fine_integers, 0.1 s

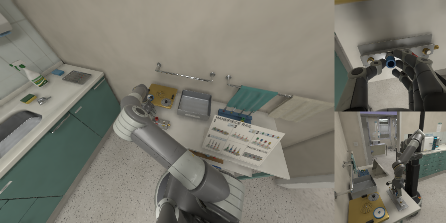R 449 495 91, -1 -9 -100, -16 -98 9, 22, tips 0 -22 176, 30 15 177, 0 24 179, -30 17 177. Base. Camera 8 181 903, 54 19 -82, 33 -95 0
44940,49485,9116,30366,-2525,-57,2234,0,-2209,17555,3034,1516,17654,0,2355,17858,-3034,1665,17673,0,0,0

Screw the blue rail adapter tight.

44914,49443,9130,30305,-3259,-97,763,0,-1601,17308,3034,1541,17652,0,1474,17603,-3034,1681,17686,-3,4,5
